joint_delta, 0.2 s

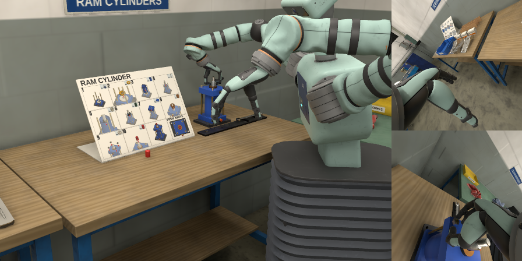R joints 111 87 -115 81 -130 141 -68, 421 -518 156, 0 0 -100, -93 -36 0, 11, tips 14 22 91, 15 57 91, 5 36 62. L joints 74 147 -50 131 129 -69 57, 329 436 308, 0 0 -100, -94 -35 0, 81, tips 13 10 103, 18 -89 104, 3 -90 105. Torso joints 202. Base. Camera 346 1295 576, 8 -94 -33, -100 -9 1

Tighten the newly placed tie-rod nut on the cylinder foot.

R488492506466521523531499t500500500i500500500m500500500 B500500500
